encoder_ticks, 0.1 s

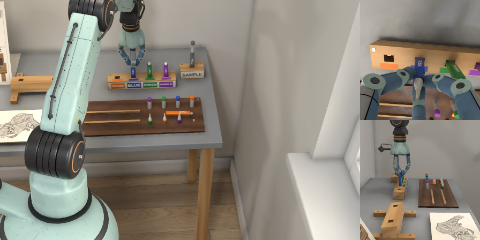R joints -11 39 75 -1 57 99, 571 120 906, 0 1 -100, 5 -100 -1, 9, tips 0 -15 147, 2 10 144, -10 4 146. Torso joints 250. Base. Camera -658 -606 2015, 65 29 -70, 41 -91 1
1919,2497,2897,2031,2698,3173,9,0,-15,147,2,10,144,-10,4,146,250,0,0,2048

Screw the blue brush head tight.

1919,2498,2895,2031,2699,3174,14,0,-19,147,6,12,144,-14,6,145,250,0,0,2048
